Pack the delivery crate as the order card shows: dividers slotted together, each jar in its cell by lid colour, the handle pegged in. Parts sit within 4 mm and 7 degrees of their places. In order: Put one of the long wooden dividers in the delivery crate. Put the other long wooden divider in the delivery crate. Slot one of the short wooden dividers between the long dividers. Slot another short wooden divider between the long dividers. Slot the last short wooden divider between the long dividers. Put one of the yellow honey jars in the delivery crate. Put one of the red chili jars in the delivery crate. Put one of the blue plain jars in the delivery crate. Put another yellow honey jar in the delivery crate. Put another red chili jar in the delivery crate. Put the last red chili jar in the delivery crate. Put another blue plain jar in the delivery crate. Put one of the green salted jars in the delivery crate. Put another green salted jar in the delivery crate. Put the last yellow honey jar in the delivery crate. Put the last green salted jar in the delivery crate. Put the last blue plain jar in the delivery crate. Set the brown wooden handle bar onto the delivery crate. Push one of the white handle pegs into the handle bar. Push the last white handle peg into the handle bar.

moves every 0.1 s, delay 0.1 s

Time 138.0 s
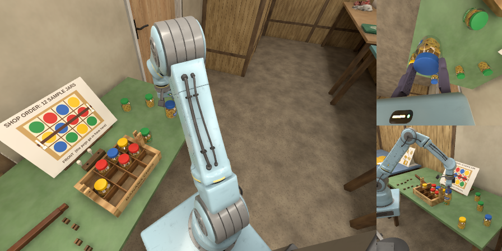C548 R471638395501600500403501474046e495541331

R464490457500496500500
R464493457500496500500
R465496458500496500500
R464499457499496500500
R465502458499496500500
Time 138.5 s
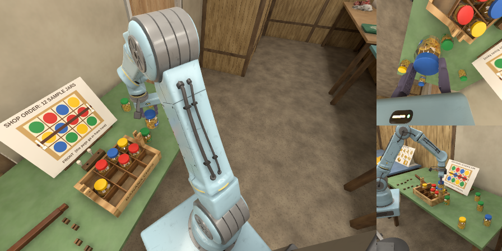C548 R450633369501600500406501466046e488534315

R465505459500496500500
R464507458500496500500
R464510457500496500500
R465513457500496500500
R465513458500497501500
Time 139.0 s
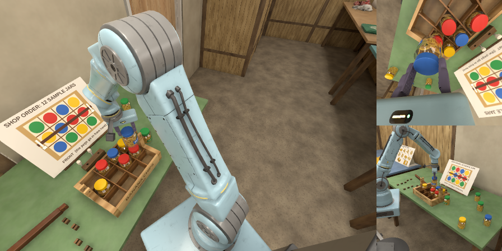C548 R431637346502600500409501460046e480535307

R466514460499497501500
R471515465500497500500
R476518470500497500500
R486520483
R494521493
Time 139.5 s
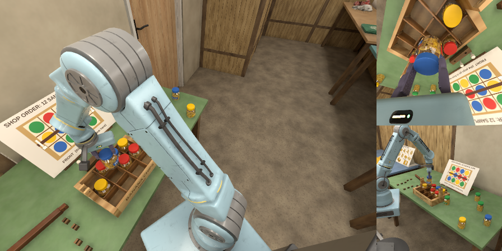C548 R415646327501600500411501454046e469540303

R499514499
R500506500
hold
hold
hold
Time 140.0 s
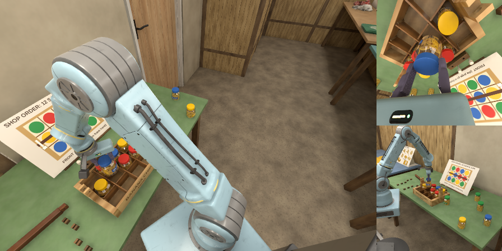C548 R414651326501600500411501455046e466541303

hold
hold
R501508499
R502516499499499500500
R501520499
R500518500
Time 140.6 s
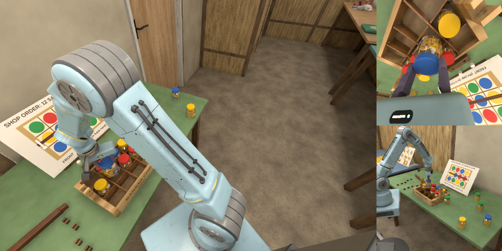C548 R415655326501600499411500454046e465543304

R500516499
R500514500
R501517500
R501521500
R500522500
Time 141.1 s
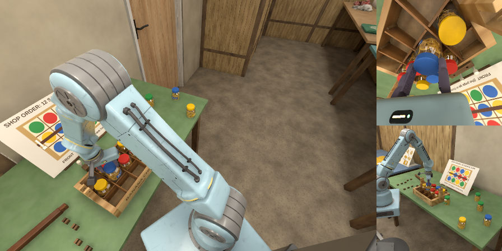C548 R415666326501600499411500454046e458549308

R500520500
R500514500
R500508500
R500504500
hold
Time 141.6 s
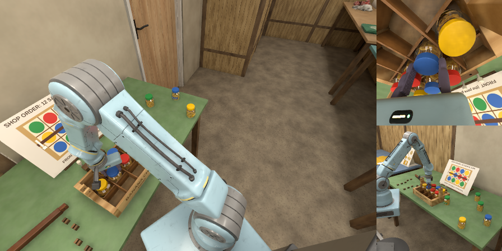C548 R415673326501600499411500454046e455553309

hold
R500501501500500500510
hold
hold
hold
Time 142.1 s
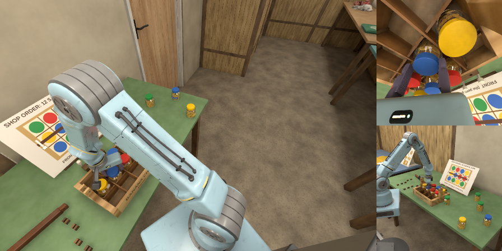C548 R415673326501600499411500454056e454553309

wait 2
R499498499
R498495498
R498484499
R499472502
R501460508
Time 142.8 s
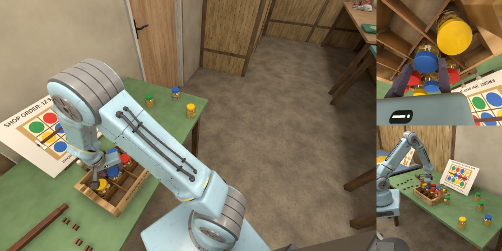C548 R414670326501600499411500454056e456551308

R503454515500501500503
R505460523498507502503
R505472529495514504500
R506482536493521506500
R506489539492525508500
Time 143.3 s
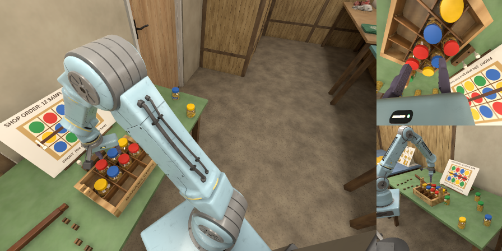C548 R416650336497600496407496464059e469542309

R507493545491526509500
R508495552491527509500
R510496556491527509500
R509496555491527509500
R510498555491527508500
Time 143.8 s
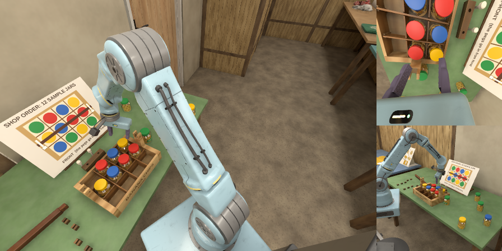C548 R420645364475596486404478519059e479545328

R510500555492526508500
R509501556492527509500
R509503556491527509500
R509505555491526509500
R510507556492526509500
